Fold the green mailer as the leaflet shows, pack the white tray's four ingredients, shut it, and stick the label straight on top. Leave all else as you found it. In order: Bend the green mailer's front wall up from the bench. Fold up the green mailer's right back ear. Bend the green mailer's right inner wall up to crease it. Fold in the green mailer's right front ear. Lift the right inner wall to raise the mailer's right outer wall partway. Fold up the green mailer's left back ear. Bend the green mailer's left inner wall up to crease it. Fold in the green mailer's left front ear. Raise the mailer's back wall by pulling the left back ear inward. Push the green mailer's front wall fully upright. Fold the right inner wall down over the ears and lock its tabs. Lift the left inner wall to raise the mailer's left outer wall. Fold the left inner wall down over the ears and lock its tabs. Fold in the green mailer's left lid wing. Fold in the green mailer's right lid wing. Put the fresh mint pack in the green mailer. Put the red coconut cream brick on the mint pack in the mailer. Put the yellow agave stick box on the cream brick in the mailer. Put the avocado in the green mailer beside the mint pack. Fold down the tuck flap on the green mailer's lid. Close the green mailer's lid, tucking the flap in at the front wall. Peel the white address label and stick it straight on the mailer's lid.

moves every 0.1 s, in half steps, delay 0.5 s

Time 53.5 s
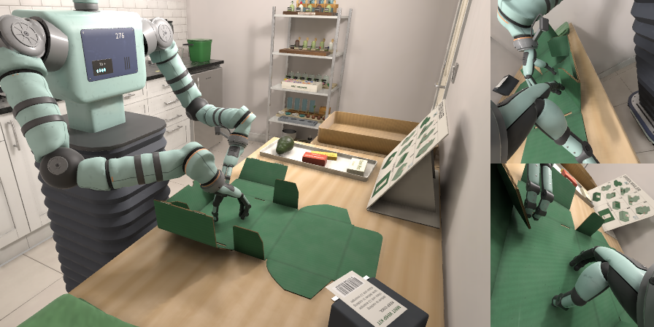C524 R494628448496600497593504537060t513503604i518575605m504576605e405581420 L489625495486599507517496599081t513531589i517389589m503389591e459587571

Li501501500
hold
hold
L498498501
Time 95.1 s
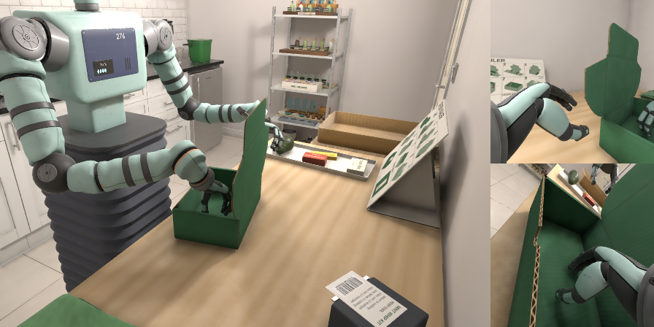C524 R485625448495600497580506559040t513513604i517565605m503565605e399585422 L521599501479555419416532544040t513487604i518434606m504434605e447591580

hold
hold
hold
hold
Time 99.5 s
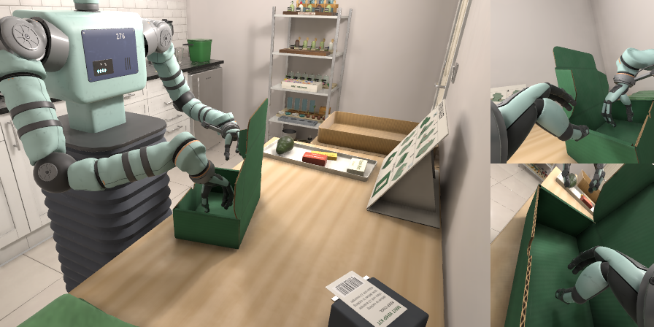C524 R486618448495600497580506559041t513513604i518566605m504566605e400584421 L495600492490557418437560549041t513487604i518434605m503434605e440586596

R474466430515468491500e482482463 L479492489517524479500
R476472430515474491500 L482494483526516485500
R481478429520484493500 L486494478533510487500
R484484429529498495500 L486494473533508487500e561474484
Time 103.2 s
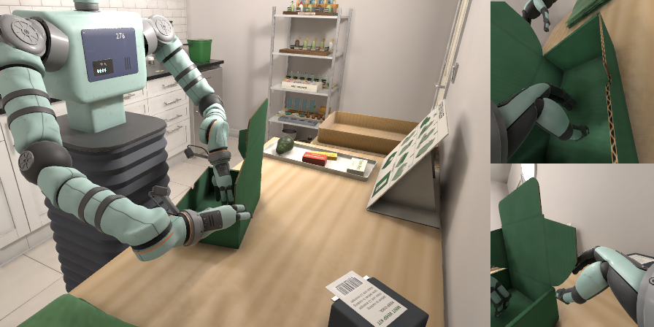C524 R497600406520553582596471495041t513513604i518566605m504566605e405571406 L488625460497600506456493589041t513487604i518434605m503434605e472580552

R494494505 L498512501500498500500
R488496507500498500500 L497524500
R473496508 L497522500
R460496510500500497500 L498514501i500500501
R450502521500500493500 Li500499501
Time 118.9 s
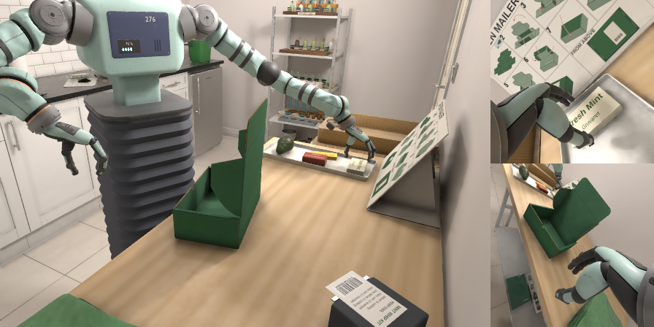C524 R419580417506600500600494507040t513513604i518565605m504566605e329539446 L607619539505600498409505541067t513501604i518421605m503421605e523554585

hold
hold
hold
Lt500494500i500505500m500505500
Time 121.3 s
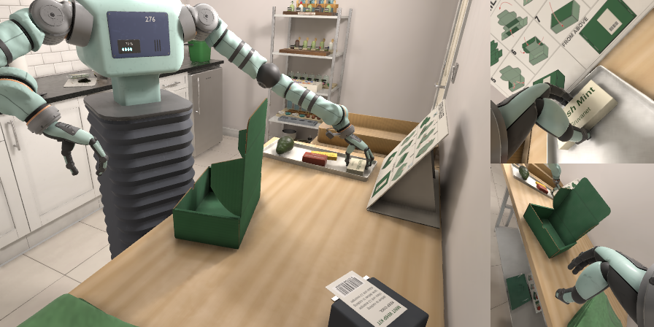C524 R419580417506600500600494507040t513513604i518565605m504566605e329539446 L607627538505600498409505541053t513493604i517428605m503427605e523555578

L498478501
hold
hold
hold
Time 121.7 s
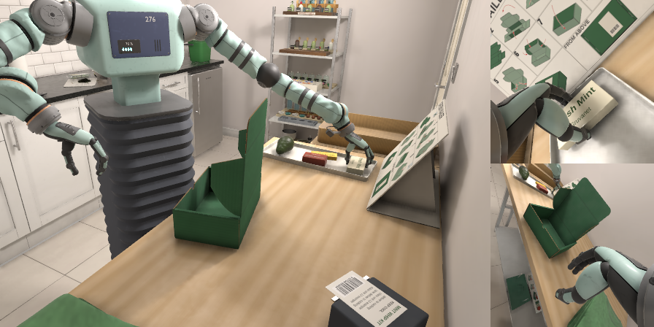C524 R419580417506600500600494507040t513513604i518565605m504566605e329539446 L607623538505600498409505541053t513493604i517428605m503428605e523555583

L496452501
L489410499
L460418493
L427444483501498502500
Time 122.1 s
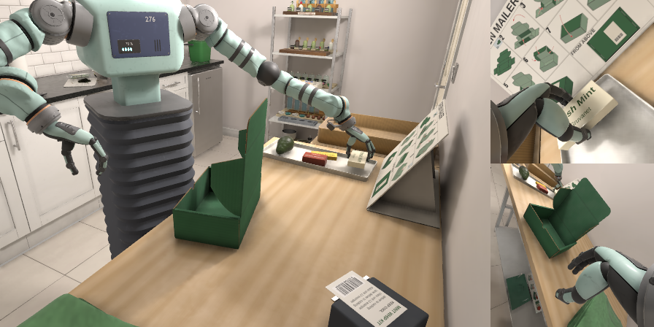C524 R419580417506600500600494507040t513513604i518565605m504566605e329539446 L607619538505600498409505541053t513493604i517428605m503428605e523554584

L406468476
L399484474501498502500
L395492472500498503500
L394494473500498503500
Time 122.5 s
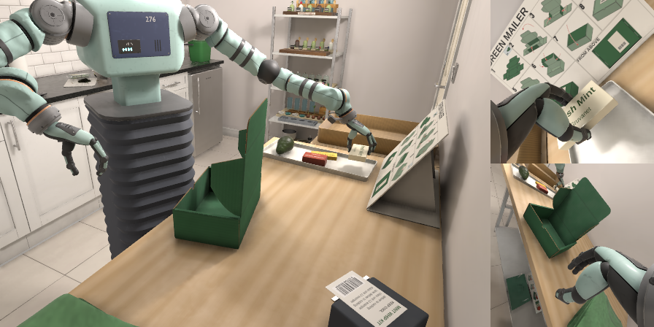C524 R419580417506600500600494507040t513513604i518565605m504566605e329539446 L605608538505600498409506540053t513493604i517428605m503428605e523552593

L394496473500498503500
L395496472500496503500
L395496472
L394494473501498502500
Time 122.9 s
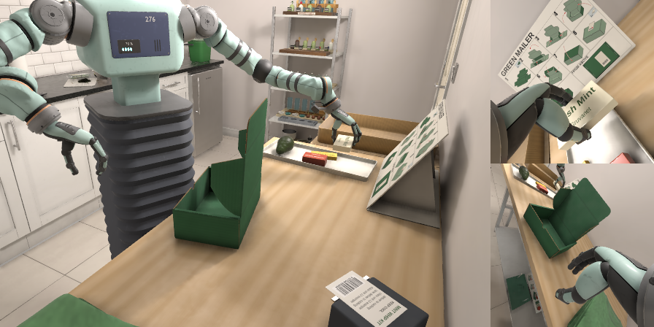C524 R419580417506600500600494507040t513513604i518565605m504566605e329539446 L585602533505600499408505539053t513493604i517428605m503428605e516557602

L394494473501498502500e465534487
L395496472500496503500
L395496472
L395494472501498502500
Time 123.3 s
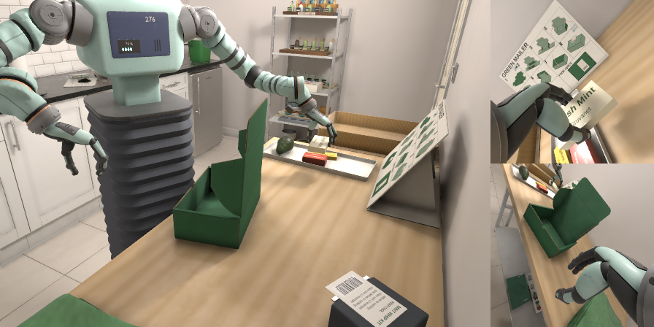C524 R419580417506600500600494507040t513513604i518565605m504566605e329539446 L563602526504600498407504537053t513493604i517428605m503428605e508564604

L396494474502498503500e444540463
L395494472e441536460
L398494470500498503500e436534456
L400496468500496503500e432532451
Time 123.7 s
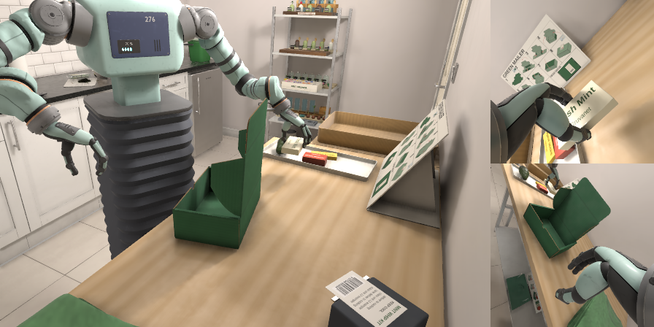C524 R419581417506600500600494507040t513513604i518565605m504566605e329539446 L540601520503600499406503535053t513493604i517428605m503428605e498573600

L400496468501496502500e428526452
L400494468t499487499i501509500e427520455
L402494467e431514457
L406496464500500503500e437510455
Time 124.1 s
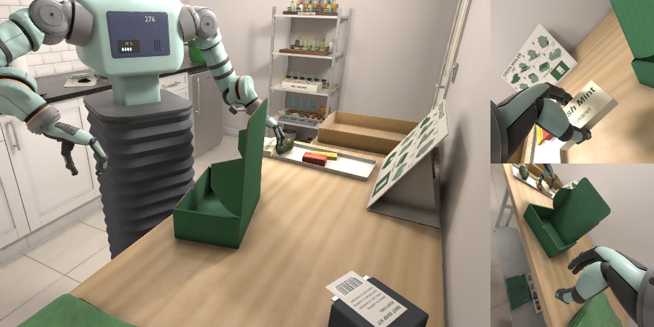C524 R419581417506600500600494507040t513513604i518565605m504566605e329539446 L517601514502600500406502533053t513493604i517428605m503428605e485581592

L421496450500502503500e450504445
L438496432500506503500e468498432
L458498416501510502500e492492420
L480498405500508500500t502487499e524486413
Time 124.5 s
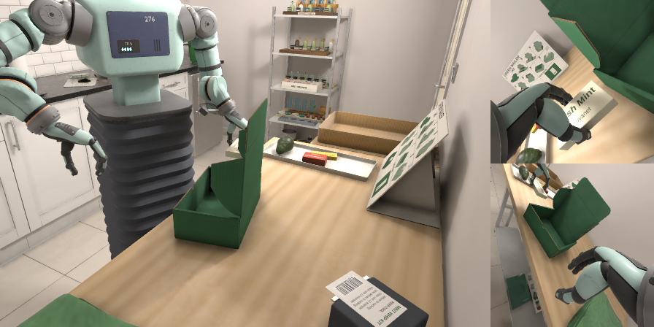C524 R419581417506600500600494507040t513513604i518565605m504566605e329539446 L495600507501600500405501531053t512493604i518428606m503428605e469586582

L500500399497502500500e552478407
L519502400497498500500e564468406
L531502403496492498500e564458406
L538500405496488498500e555448407
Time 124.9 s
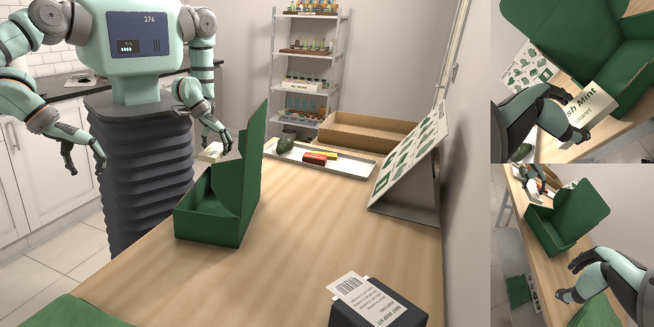C524 R419581417506600500600494507040t513513604i518565605m504566605e329539446 L478600493500600500406500534053t512493604i519428606m503427605e462586567

L539504407498488497500e549440409
L539512412498488497500e543434414
L534528426496490498500e531436428
L527546444497492500500e520442441
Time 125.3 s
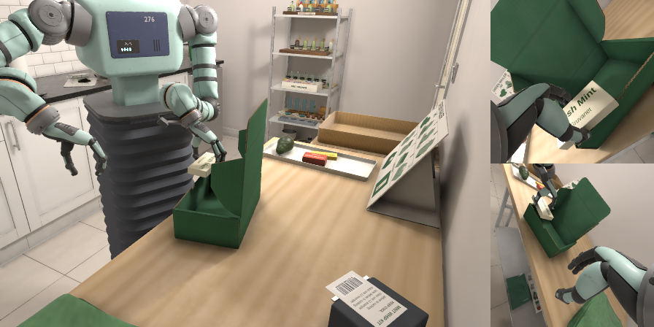C524 R419581417506600500600494507040t513513604i518565605m504566605e329539446 L479601471502600501406502534053t513493604i519428606m503428605e473579546

L518562471496496501500e514460459
L510572493e506476478
L507570502e500478480
L504560505498500501500e493480478
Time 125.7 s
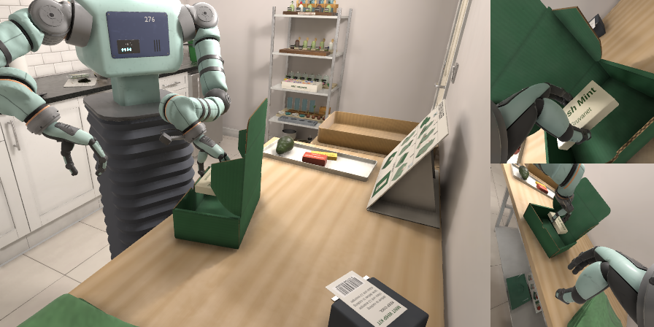C524 R419581417506600500600494507040t513513604i518565605m504566605e329539446 L486604450505600500403505525053t513493604i519428606m503428605e481565527

L504542505e488486481
L502526503e487490487
L501510502e491494492
hold
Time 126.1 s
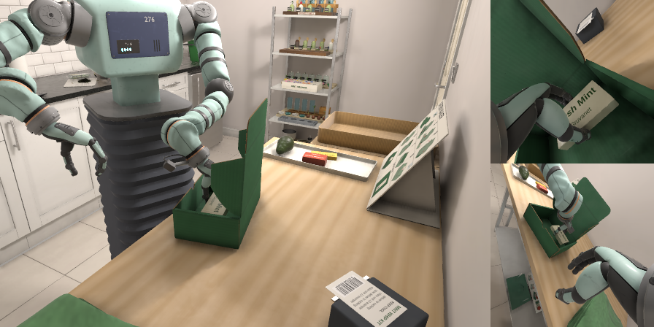C524 R419580417506600500600494507040t513513604i518565605m504566605e329539446 L489618444506600499403506523053t513493604i519428606m503428605e482558521

hold
hold
L501498504t502490500i499506500m500503500
L501496504t500497500i500502500m500501500
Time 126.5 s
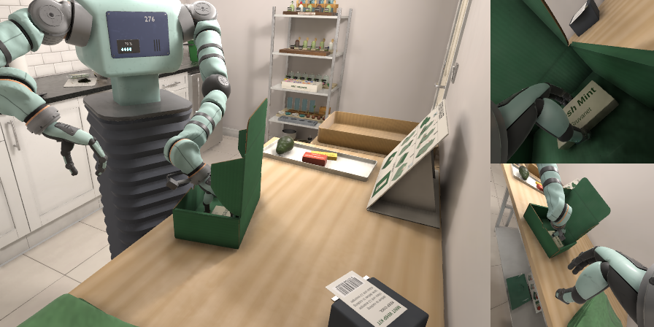C524 R419581417506600500600494507040t513513604i518565605m504566605e329539446 L489627444506600499403506523053t513493604i519428606m503428605e480556518

L501492504t500501500i500499500m500499500e506492495
L500488503t500501500i500499500m500499500e510490493
L501470502t500501500i500498500m500498500e517492499
L501458504t500502500i500498500m500497500e524496505
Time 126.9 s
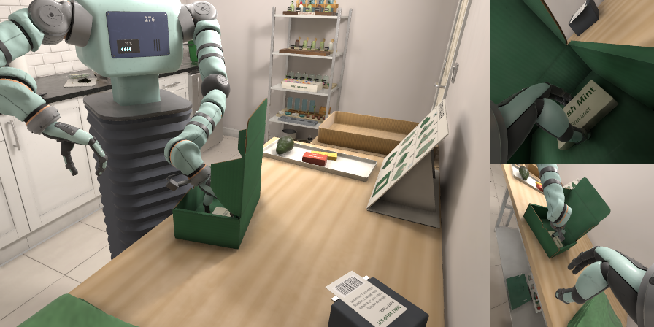C524 R419581417506600500600494507040t513513604i518565605m504566605e329539446 L489627444505600499403505523053t513493604i518428606m503428605e480556518

L501468504t500506500i500494500m500494500
Lt500507500i500493500m500494500
Li500495500
L500496503i499498500
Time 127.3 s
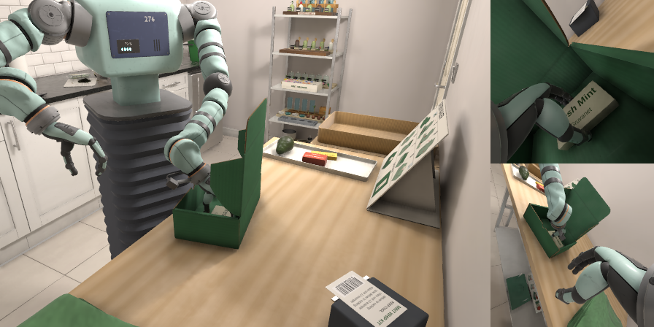C524 R419581417506600500600494507040t513513604i518565605m504566605e329539446 L489625444505600499403505523057t513495604i518426606m503426605e483555518

hold
L498490504t500503500i499497500m500497500
L490456507t500508499i500492499m500491500
L479422511t500512496i500488495m500486497
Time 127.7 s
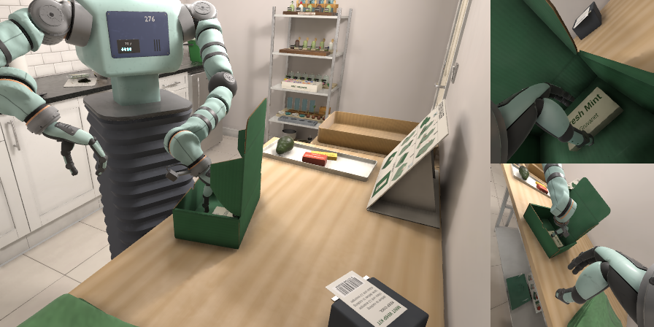C524 R419581417506600500600494507040t513513604i518565605m504566605e329539446 L489621444505600499403505523070t513502604i518419606m503420605e485555519

L471408522t500515493i500485492m500484493
L470412536501502502500i500489494m500489494e517516522
L470438563501508502500t499507496e520534543
L476466590501512502500e518552567
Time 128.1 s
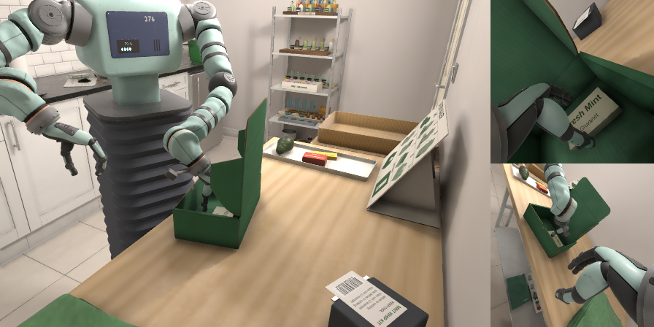C524 R419581417506600500600494507040t513513604i518565605m504566605e329539446 L488617445505600499403505523078t512506604i518415605m503416605e487555520

L477482601502512503500e508560580
L478488605504512505500t501500499e497560585
L481492606504512505500e488558590
L488494605502510503500e470560599
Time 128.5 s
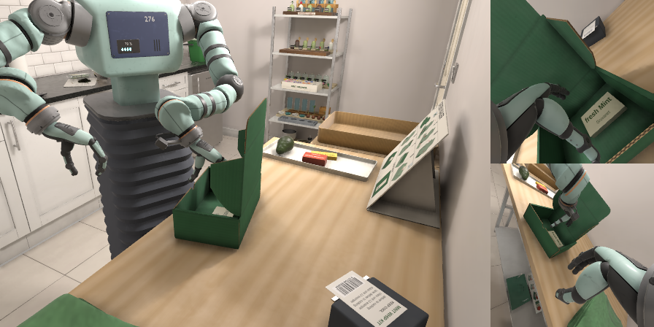C524 R419581417506600501600494507040t513513604i518565605m504566605e329539446 L482600452504600498403504526081t512520598i518401598m503401599e492560526

L499496607501502502500e446560607
L512498604503494500500e438550606
L528500592503490500500e456532594
L544500577502490499500e483516579
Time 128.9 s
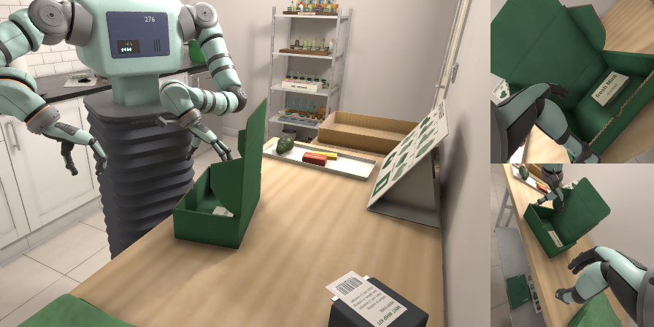C524 R419580417506600500600494507040t513513604i518565605m504566605e329539446 L477597475501600499406501535081t513521597i518401598m503400599e492572545

L568502556502492499500e512502564
L586504537e545486551
L594506531502500499500e575470548
L600504532502502499500e591454553
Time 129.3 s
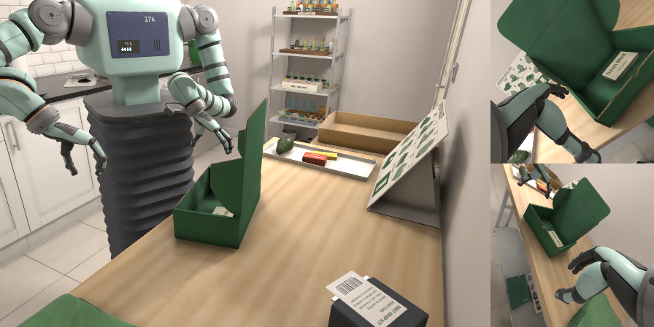C524 R419580417506600500600494507040t513513604i518565605m504566605e329539446 L479597496499600499406500534081t513521597i518401598m503400599e483583568

L599502540500502500500e590444562
L595502548500502500500e579436570
L591502559499502498500e565430578
L583502565499502498500e551426582
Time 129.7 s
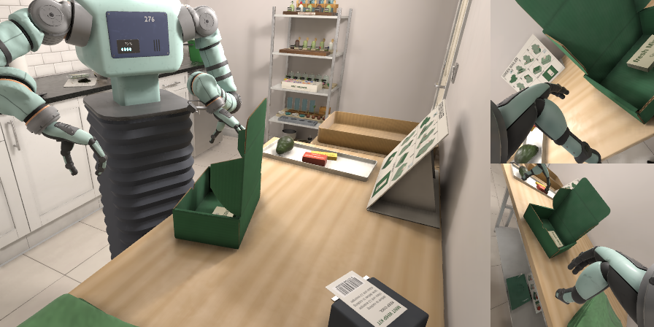C524 R419581417506600500600494507040t513513604i518565605m504566605e329539446 L497598505500600500405500531081t513521597i518401598m503400599e492580581

L576504570500502500500e538424582
L575504574500502500500
L575504568500504500500
L576504560
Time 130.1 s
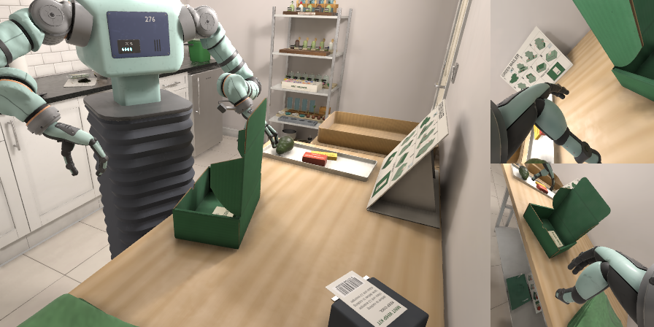C524 R419580417506600500600494507040t513513604i518565605m504566605e329539446 L518599515500600500405500532081t513521597i518401598m503400599e510566596

L581502553500502500500
L589504550
L591506546500502500500e512448519
L587510544499502498500e510460510
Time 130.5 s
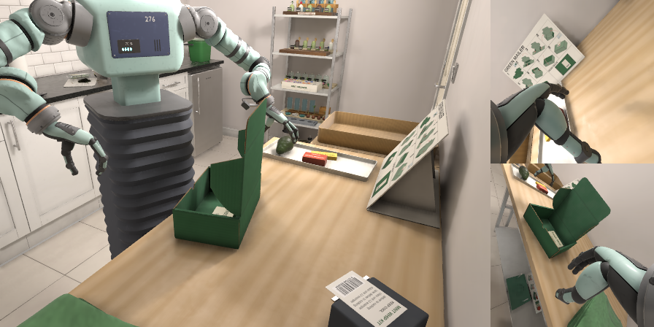C524 R419581417506600500600494507040t513513604i518565605m504566605e329539446 L536600530500600500406500535081t513521597i518401598m503400599e517549613

L576528540499502498500
L563546532
L535554519
L508552507
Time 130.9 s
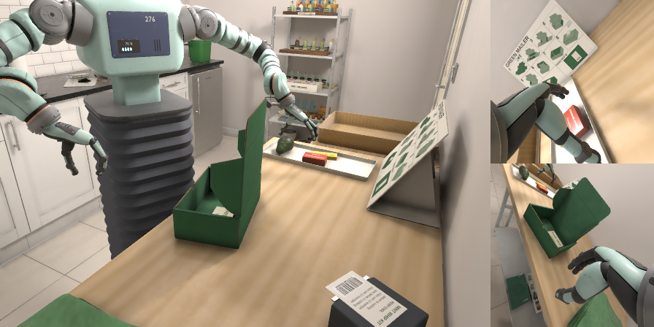C524 R419580417506600500600494507040t513513604i518565605m504566605e329539446 L555602541499600500407499536081t513521597i518401598m503400599e519536619

L496530498
L496508498
hold
hold
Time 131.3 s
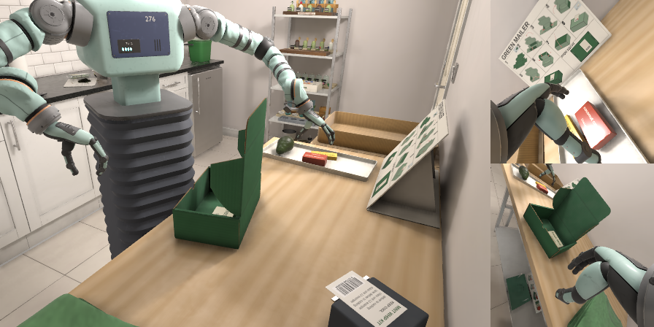C524 R419580417506600500600494507040t513513604i518565605m504566605e329539446 L569611548500600500407500537081t513521597i518401598m503400599e519537619

L496516501t500498501i500503502m500502502
L493536500t500496503i500505503m500504503
L494542499i500506503m500505503
L496538501t500497502i500506503m500505503
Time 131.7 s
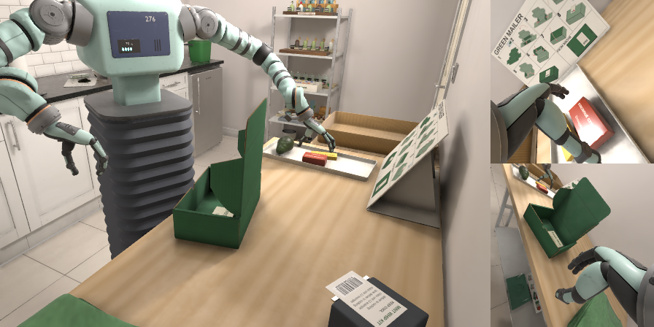C524 R419581417506600500600494507040t513513604i518565605m504566605e329539446 L569616547500600500407500537081t513521597i518401598m503400599e518541618

L497520500t500498501i500504503m500505503
L498504501t500498501i500499500m500505503
Lt500497501m500505502
Lt500497502m500505501
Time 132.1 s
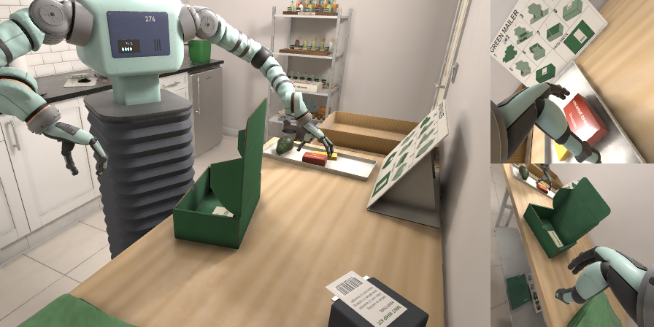C524 R419580417506600500600494507040t513513604i518565605m504566605e329539446 L568623547500600500407500537081t513518599i518405601m503403601e517546616

Lt500495502i500499499m500505500
Lt500495502m500506500
Lt500494502m500506500
Lt500499500i500502500m500501500
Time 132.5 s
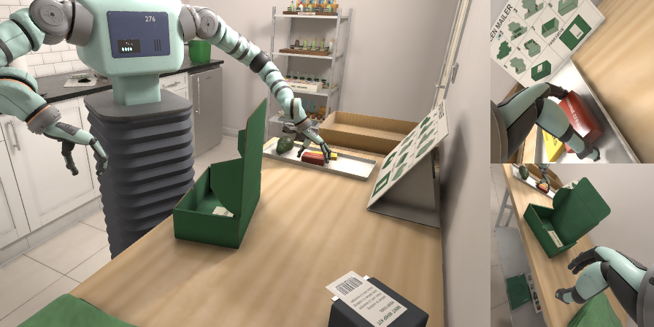C524 R419581417506600500600494507040t513513604i518565605m504566605e329539446 L568626547500600500407500537081t513515601i518406602m503409605e516548615

Lt500495502i500505502m500502501
Lt500490503i500507503m500504501
Lt500488503i500507503m500506501
hold
L500490500m500508500
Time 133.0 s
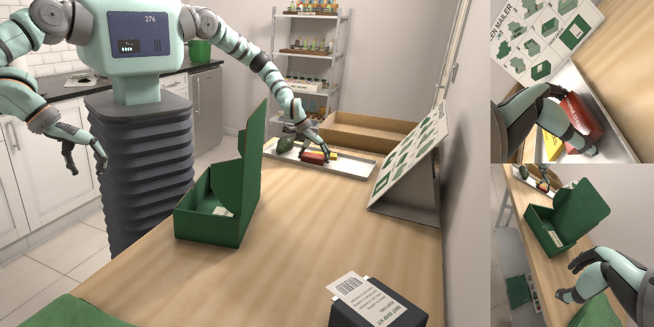C524 R419581417506600500600494507040t513513604i518565605m504566605e329539446 L568626547500600500407500537081t513511603i518406601m503414605e516548615

L500480500
L498464501
L498456501
L496468501500502500500
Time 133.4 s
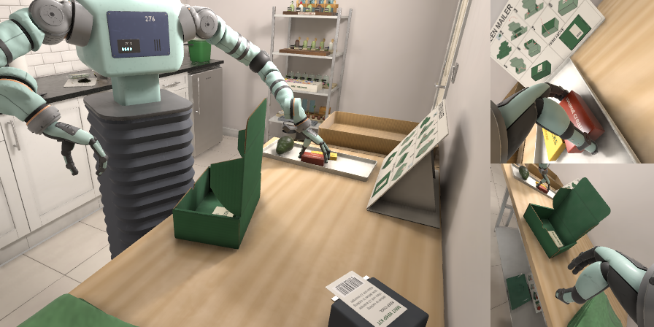C524 R419580417506600500600494507040t513513604i518565605m504566605e329539446 L568625547500600500407500537081t513509604i518410603m503413605e516548615

L497484502
hold
hold
hold
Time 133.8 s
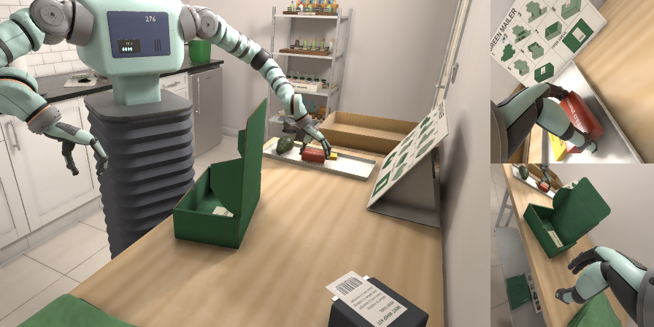C524 R419581417506600500600494507040t513513604i518565605m504566605e329539446 L568620547500600500407500537081t513509604i518410603m503413605e517544617

Lt499491502m501508501
L498472501
L497428500
L478414491500498500500e517442515
L447432477
L422456464500498500500
